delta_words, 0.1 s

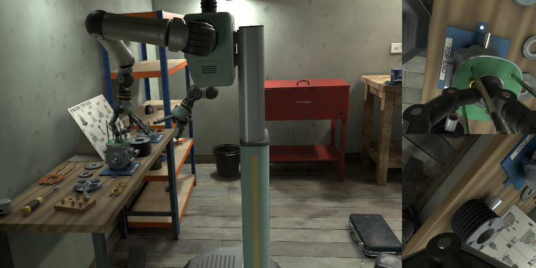R -182 472 1747, -60 80 -8, -58 -50 -64, 126, tips 0 -69 145, 23 -40 42, 0 110 122, -23 -40 39. L -363 417 1573, -12 99 -9, -99 -12 -2, 4, tips 0 26 147, 23 -104 127, 0 4 137, -23 -104 128. Base. Camera 596, -1 27 96, 100 5 0

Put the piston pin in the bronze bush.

R right 0i500532480m500500500r500535480 L right 4 down 1 tipleft 2 close 4t500491498i500500500m500509494r500500500 B500500500
